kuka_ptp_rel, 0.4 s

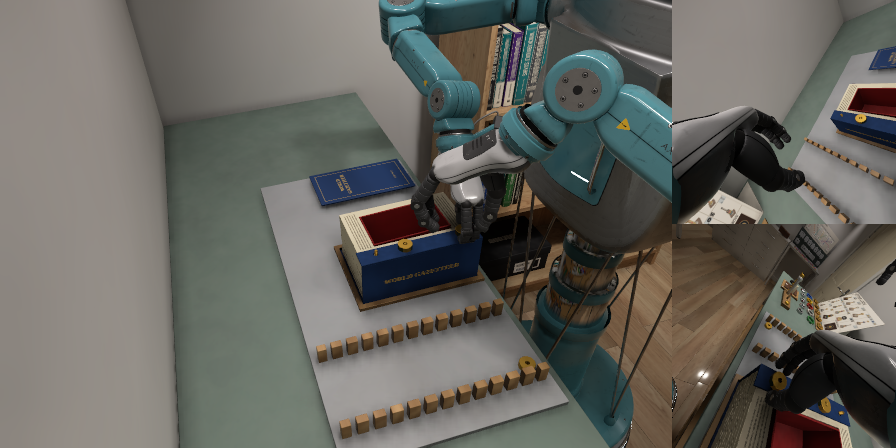R joints 91 21 -101 113 66 -46 25, 367 55 131, 0 -1 -100, 26 97 -1, 35, tips 15 22 124, 24 72 125, 7 72 125. L joints 82 57 -54 115 76 -83 28, 482 229 311, 0 0 -100, -90 43 0, 46, tips 15 -16 124, 24 -77 125, 7 -77 125. Torso joints 359. Base. Camera 756 698 748, -18 -75 -64, -96 28 -5

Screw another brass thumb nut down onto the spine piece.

R: PTP_REL {A1 -2.08, A2 -2.85, A3 3.49, A4 -12.54, A5 31.80, A6 -4.34, A7 -52.71}
R: GRIP(35.3)
L: GRIP(45.6)
